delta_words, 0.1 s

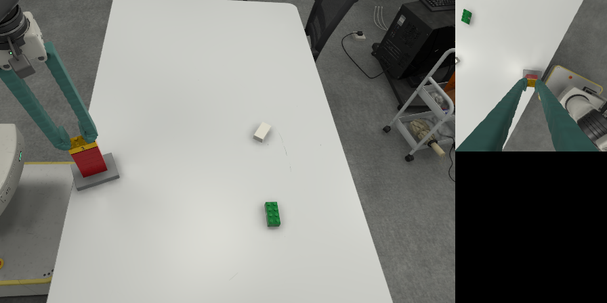R -294 640 473, 3 99 11, -92 7 -39, 30. Camera 825, 8 82 57, 100 -10 0

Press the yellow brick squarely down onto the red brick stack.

R right 1 down 14 tipaway 1 tipright 1 open 1
